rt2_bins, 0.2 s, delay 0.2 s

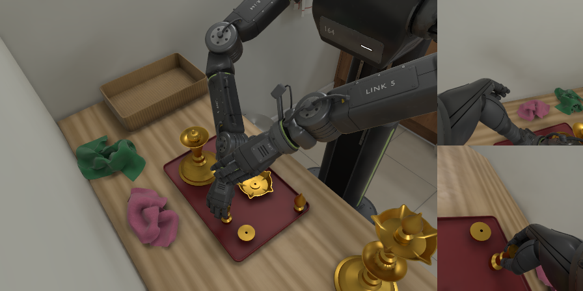R 577 35 896, 1 0 -100, 87 50 1, 11, tips 12 27 104, 17 51 105, 3 51 106, -10 45 102, -23 46 92. L 571 81 1179, 6 -64 -77, -100 -9 0, 81, tips 13 10 103, 18 -89 104, 3 -89 105, -11 -90 102, -24 -88 86. Base. Camera 815 431 1696, -34 -57 -75, -80 59 -8

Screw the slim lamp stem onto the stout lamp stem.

0 128 128 142 128 128 128 255 128 130 126 128 127 127 128 128 128 128 128 128 128 128 128 128 128 128 128 128 128 0 128 128 128 128 128 128 128 128 128 128 128 128 128 128 128 128 128 128
